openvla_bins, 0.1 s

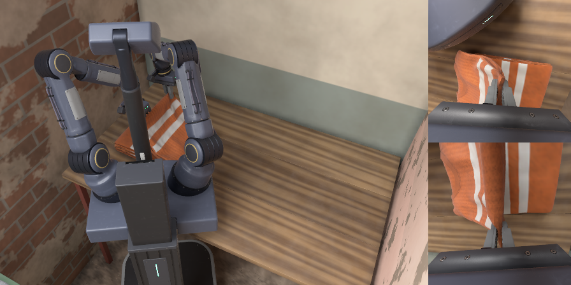R -201 -214 1797, 13 74 66, -89 -21 41, 8. L -302 -71 1659, 13 74 66, -88 -21 42, 9. Base. Camera 1340, 0 -70 -71

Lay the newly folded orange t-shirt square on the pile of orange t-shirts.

123 130 134 127 129 127 14 123 131 134 127 129 127 12 128 128 128
